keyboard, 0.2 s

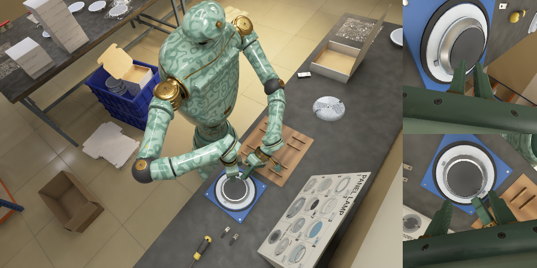R -27 906 393, 0 100 0, -15 0 99, 60. L 27 1002 410, -61 67 -43, -55 -74 -38, 14. Base. Camera 1087, -14 83 54, 99 17 0

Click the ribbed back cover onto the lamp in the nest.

R> z20 L> d12 r5 w6 i2 q1 z40
